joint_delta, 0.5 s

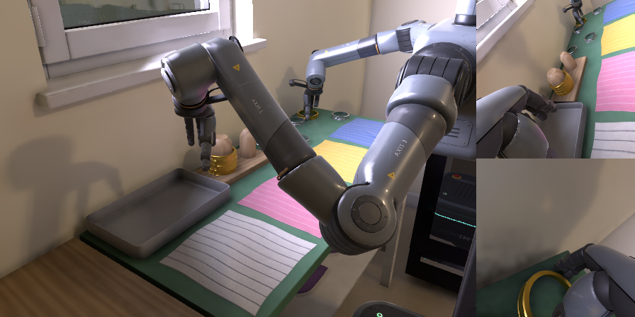R joints 56 72 -71 69 -128 64 -89, 621 -493 798, 4 -1 -100, 40 -92 2, 96, tips 16 -13 121, 29 106 123, 6 107 125, -13 40 66. L joints 1 57 29 119 92 -99 -29, 448 392 1005, 0 -1 -100, -60 80 -1, 96, tips 17 13 122, 29 -106 123, 6 -107 125, -18 -107 121. Torso joints 610. Base. Camera -34 967 1344, 52 -74 -43, -83 -56 -3

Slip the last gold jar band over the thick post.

R499499500500500499501477t500515502i499487501m500488500r500500499 B500500500
